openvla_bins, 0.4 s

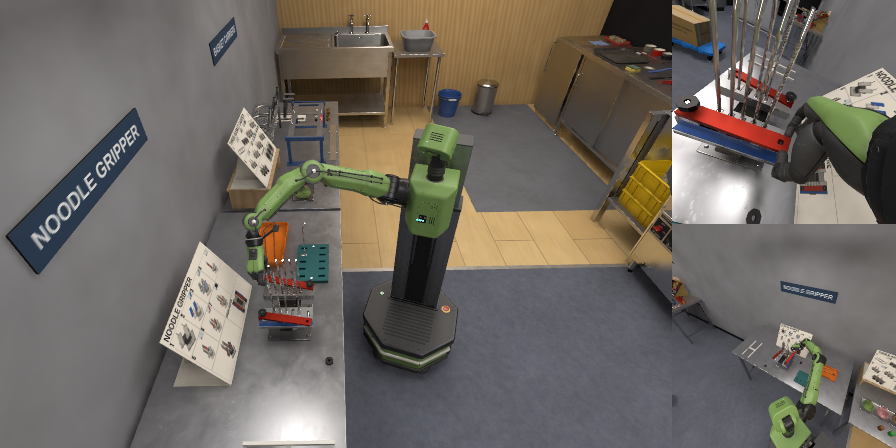R -256 206 1364, 21 76 62, -10 65 -76, 13, tips 17 27 107, 18 66 108, 6 45 63, -10 42 56. Base. Camera 1973, -2 -76 -65

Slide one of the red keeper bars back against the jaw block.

127 134 122 128 106 132 0 128 128 128 128 128 128 128 128 128 128 128 128 128 128 128
